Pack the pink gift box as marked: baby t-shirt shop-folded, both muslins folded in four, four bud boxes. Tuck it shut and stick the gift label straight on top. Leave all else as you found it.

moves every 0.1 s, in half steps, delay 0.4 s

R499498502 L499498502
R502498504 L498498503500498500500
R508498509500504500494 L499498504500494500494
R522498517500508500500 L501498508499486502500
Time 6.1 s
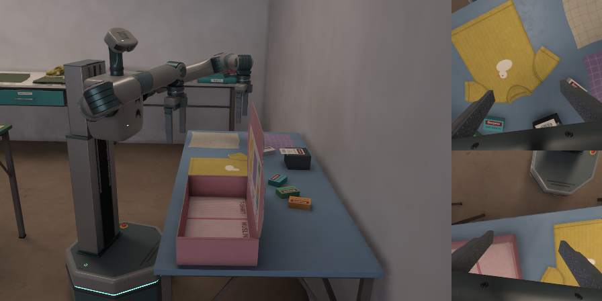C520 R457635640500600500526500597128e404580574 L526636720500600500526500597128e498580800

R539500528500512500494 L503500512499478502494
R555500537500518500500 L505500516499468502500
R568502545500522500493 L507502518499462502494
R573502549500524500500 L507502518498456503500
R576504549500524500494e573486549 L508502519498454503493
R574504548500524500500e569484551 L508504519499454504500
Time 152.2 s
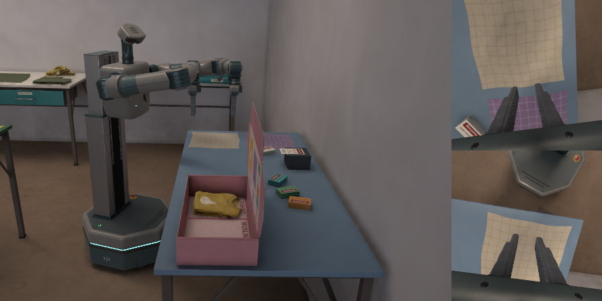C520 R461656807500600500497500600033e450589723 L518656813500600500497500600033e495598894

R498538503498502499500 L512536491500502500500
R499554504 L519554489
R498568506500504500500e511540506 L521568486500504500500e503534482
R498576506 L520578488
R498582506500504500500 L517582488498504499500
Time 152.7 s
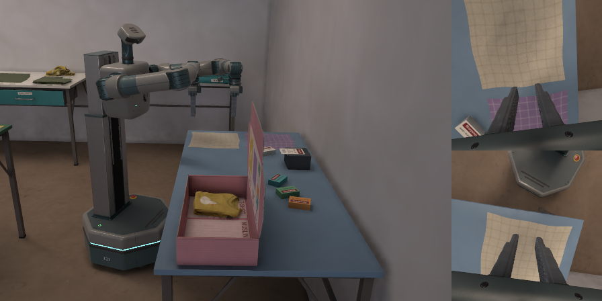C520 R461657808500600500497500600033e450589723 L519657813500600500497500600033e495599894

R496584505 L512582491
R498586503 L508584493
R498582503 L504582495501502498500
R499576502 L501576496
R497562500 L498562496
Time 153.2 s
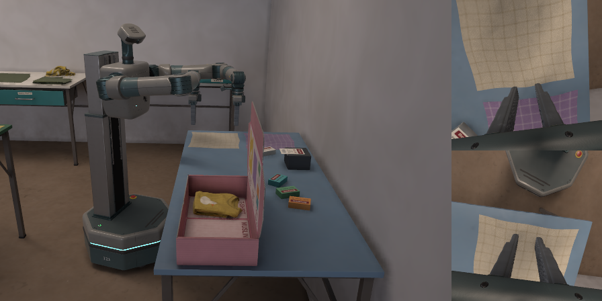C520 R461671809500600500499500600033e452597725 L523671810499600500499500600033e496606891

R497544500 L498544499
R497526500 L497526500
hold
hold
R498500499 L498500499
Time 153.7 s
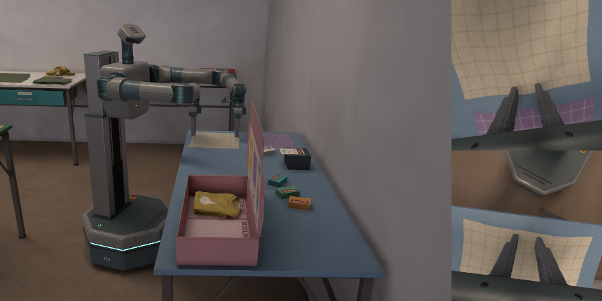C520 R461688809500600500500500600033e453609726 L525688809499600500500500600033e496615889

hold
hold
hold
hold
hold
L497496498
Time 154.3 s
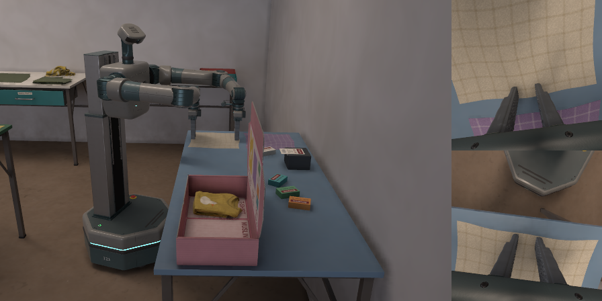C520 R461691810500600500500500600033e454611726 L525691809500600500500500600033e496617889

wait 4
R497500500 L497500500
R497502500 L497504500
R497504500 L497506500
R498506499 L498508499
R498506499 L498506499
R498506499 L498506499
R498506499 L497506500
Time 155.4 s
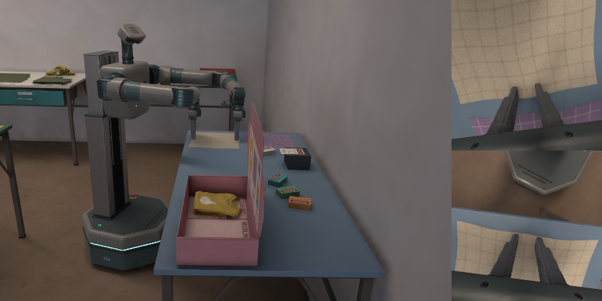C520 R461692810500600500500500600033e454611726 L524692809500600500500500600033e496617889

R497506500 L497508500
R497506500
R498506499500500500492 L497506500500500500492
hold
hold
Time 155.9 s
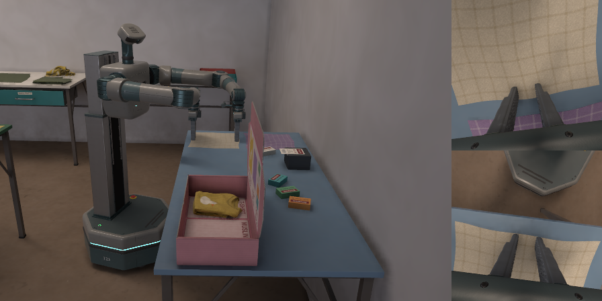C520 R461693810500600500500500600033e454612726 L524693809500600500500500600033e496618889

R498504499
R498504499500500500494 L497504500499500502494
hold
R498504499500500500492 L498504499500500500492
hold
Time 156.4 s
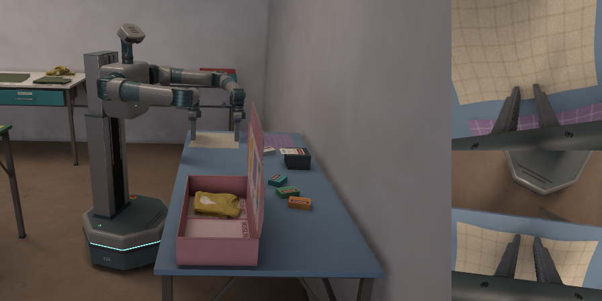C520 R461693810500600500500500600026e453613726 L524693809500600500500500600026e496618889

R497502498500502500495 L498504499500500500496
hold
R498504499500500500495 L497504500500500500495
L498506499500500500495
hold
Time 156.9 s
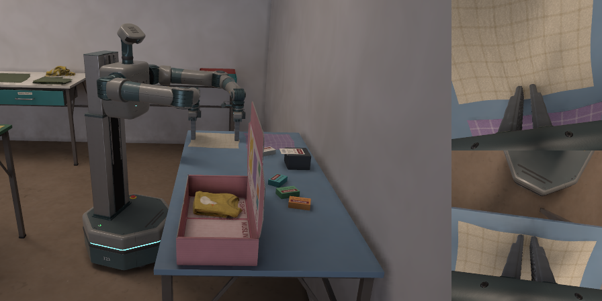C520 R461693810500600500500500600013e453613726 L524693809500600500500500600013e496618889

L498504499
hold
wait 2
L497506500
hold
L497504500
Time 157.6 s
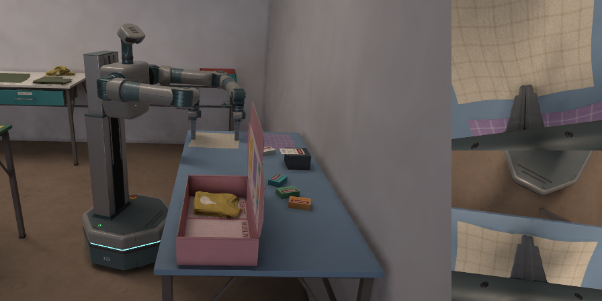C520 R461693810500600500500500600000e453613726 L525693809500600500500500600000e496618889

hold
hold
hold
L498506499
hold
hold
L497504500
R498506499
hold
R498504499 L497506500
hold
hold
hold
L497504500
hold
hold
L497506500
hold
hold
hold
L497504500
R498506499
L497506500
R498504499
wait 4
L497504500
hold
hold
L497506500
hold
hold
hold
R498506499
L497504500
R498504499
L498506499
hold
hold
hold
L497504500
hold
hold
R498500499 L497500500
R498494499 L497494500
R498486499 L497484500
R497476500 L497476498
R497474500 L497472498
R497476500 L496478499
L497486500
hold
hold
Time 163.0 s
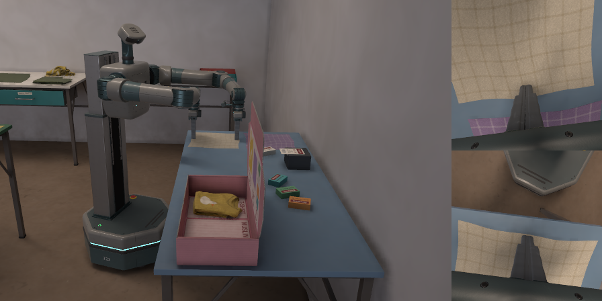C520 R461692809500600500500500600000e453612726 L525691809500600500500500600000e496617889

R498498499500500500511 L498498499500500500511
R498498499500500500540 L497496498500500500540
R498496499500500500540 L495496496500500500537
R500496500500500500536 L496496495500500500532
R500498500 L496498495
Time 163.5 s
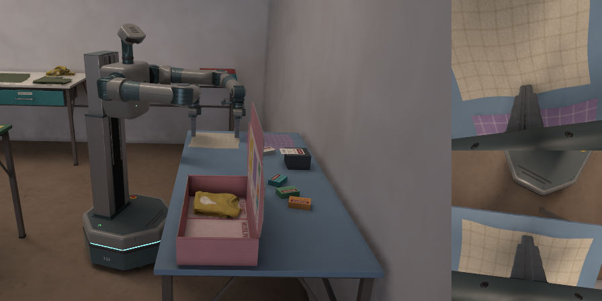C520 R461689810500600500500500600000e453610726 L524689809500600500500500600000e496616889

R500502500 L496500495
R497510500 L497508498
R497516500 L497516498
R497516500 L498516499501500498500
R500512500 L498512499
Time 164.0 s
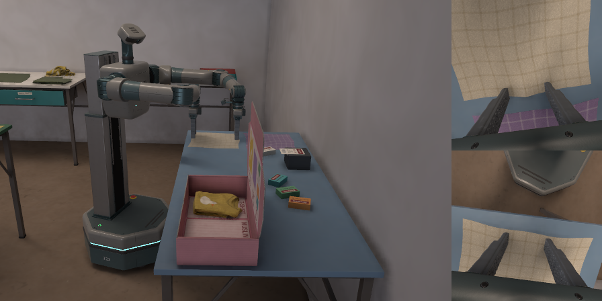C520 R461688809500600500500500600069e453610726 L524689809500600500500500600070e496616889

L497506500
R498502499
hold
hold
hold
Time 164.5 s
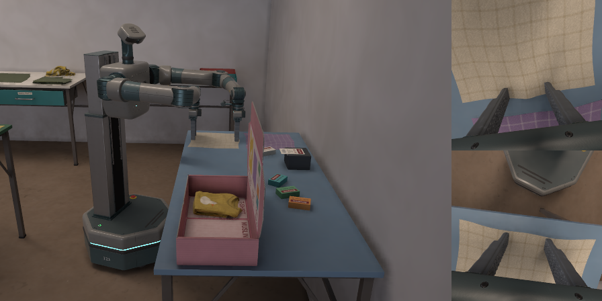C520 R461691810500600500500500600069e453612726 L524691808500600500500500600070e496617888

R497502500 L498500499
R497504500 L498504499
R497506500 L498506499
R498506499 L497508500
R498504499 L497506500
R498504499 L497506500
R498504499 L497506500
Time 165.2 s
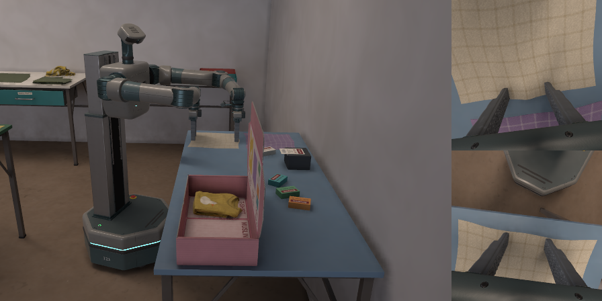C520 R461692810500600500500500600069e453612726 L524692808500600500500500600070e496618888

R498506499500500500496 L497506500500500500495
R498508499
R498506499
hold
R498504499500500500495 L498504499500500500496
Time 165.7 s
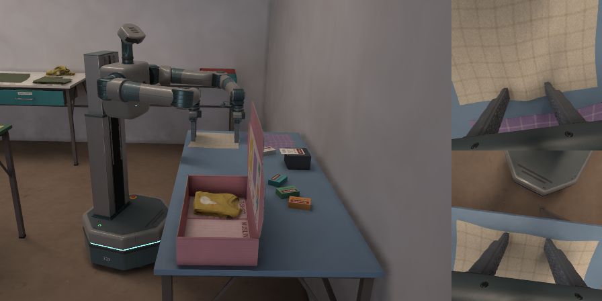C520 R461693810500600500500500600069e453613726 L524693808500600500500500600070e496618888

hold
R498504499500500500495 L498504499500500500496
hold
R497502500500500500496 L497504500500500500495
hold
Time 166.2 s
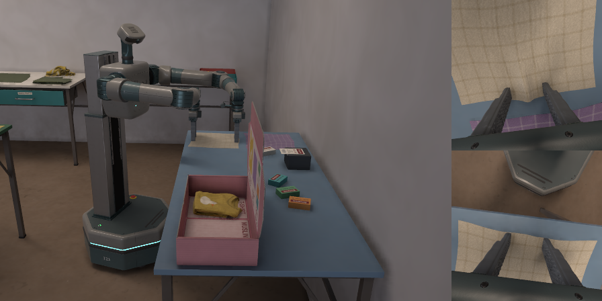C520 R461693810500600500500500600061e453613726 L524693808501600500500500600061e496618888

R497504500500500500496 L497504500500500500496
hold
R498502499500500500496 L497504500500500500496
hold
R498504499500500500495 L497504500500500500495
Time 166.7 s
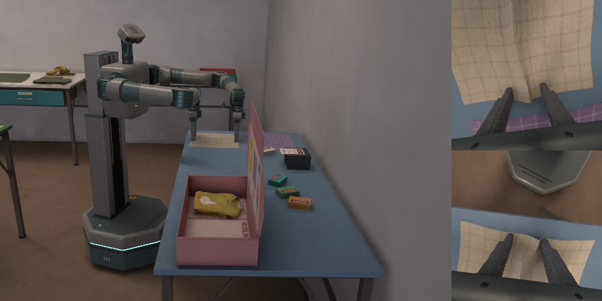C520 R461693810500600500500500600053e453613726 L524693808501600500501500600053e496618888

hold
hold
hold
hold
hold
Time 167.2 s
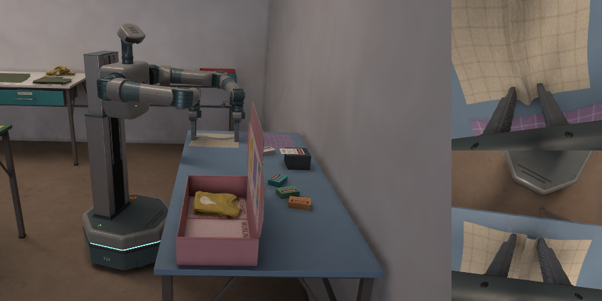C520 R462693810500600500500500600041e453613726 L524693808501600500501500600041e496618888

R498504499500500500492 L497504500500500500492
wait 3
R498502499500500500496 L498504499502500501496
hold
R498504499500500500494 L498506499500500500494
hold
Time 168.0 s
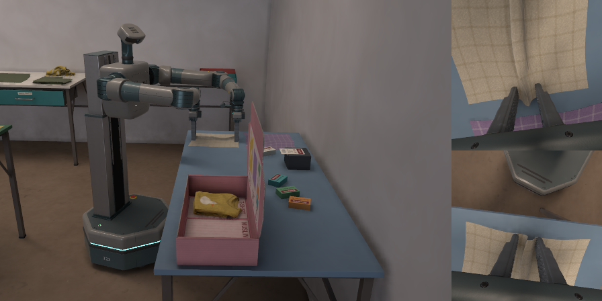C520 R462693810500600500500500600033e453613726 L524693808501600500501500600033e496618888

L499504502
hold
R497504500500500500495 L499504502502500501495
hold
hold
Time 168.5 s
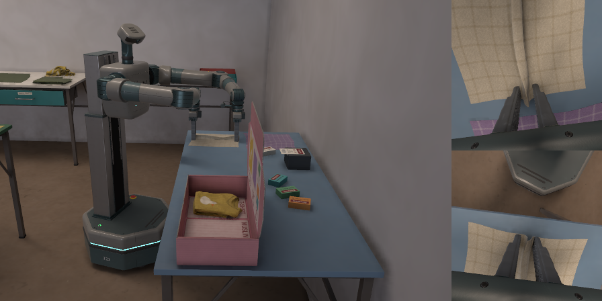C520 R462693810500600500500500600024e453613726 L524693808501600500501500600024e496618888

R498502499 L497506500500500500500
R498502499500500500495 L497506500500500500495
R498504499 L497504500
hold
hold
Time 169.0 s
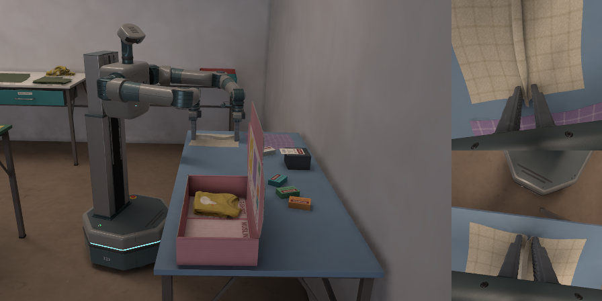C520 R462693810500600500500500600019e453613726 L524693808500600500501500600019e496618888

R498504499500500500494 L497504500500500500495
hold
L497506500
hold
R497502500500500500495 L497504500500500500495
hold
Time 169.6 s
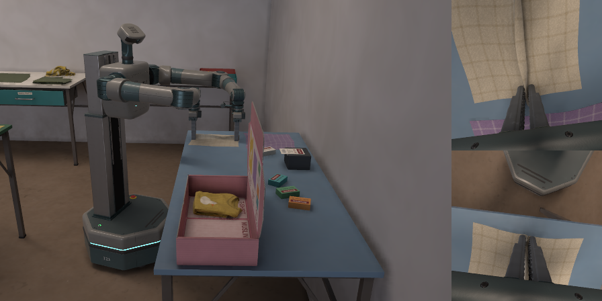C520 R462693810500600500500500600007e453613726 L524693808500600500501500600008e496618888

R497504500
L497506500
hold
L497504500500500500490
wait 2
R498500499 L497502500
R498496499 L499496502
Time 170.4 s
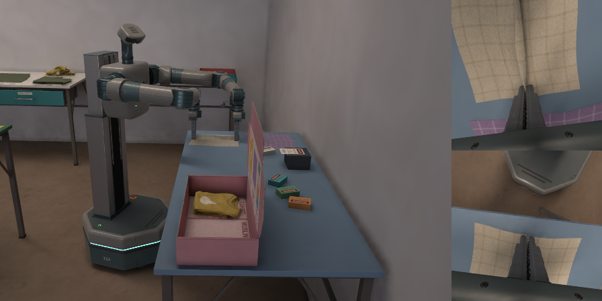C520 R462693810500600500500500600002e453613726 L524693808501600500501500600002e496619888

R498486499 L499488502
R498476499 L499476502
R496462499 L497462500
R496454499 L496452502
R497446498 L496446502
R498442496 L497440500502500501500
R498438499 L497438500
R497438498 L497436500
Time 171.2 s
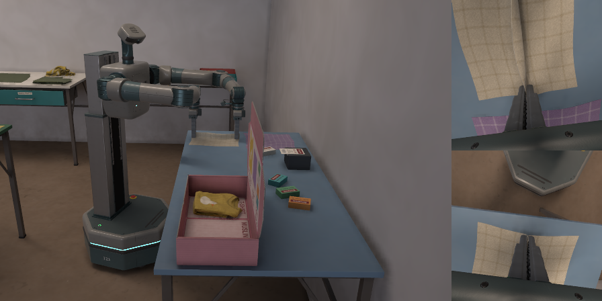C520 R461689810500600500500500600002e453611726 L524689808500600500501500600002e496617889

R497436498 L499436502
R497438498 L498436503
R498436499 L498436503
R500438497 L498436503
R497440498498500499500 L497440500
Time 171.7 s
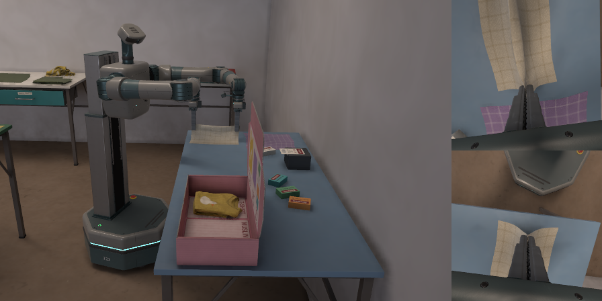C520 R461677809500600500500500600002e453604725 L524677809500600500501500600002e496611889

R497444498 L499444502
R497452498 L497454500
R498462499 L497460500
R498472499 L497470500
R498480499 L497480500
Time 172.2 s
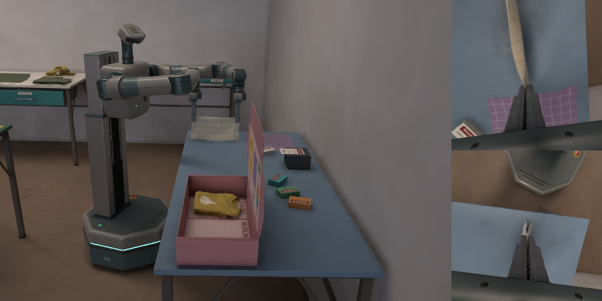C520 R461665809500600500500500600002e452596725 L524665809500600500500500600002e496604889

hold
hold
hold
hold
hold
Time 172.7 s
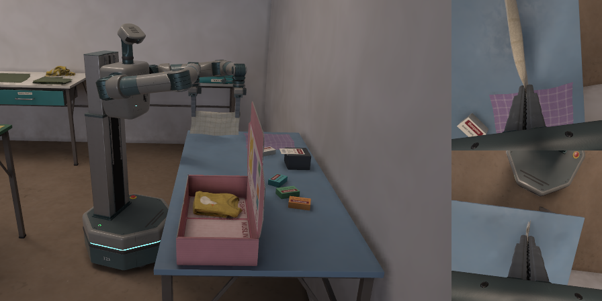C520 R462658809500600500500500600002e451591725 L524658810500600500500500600002e496600889

hold
hold
hold
hold
hold
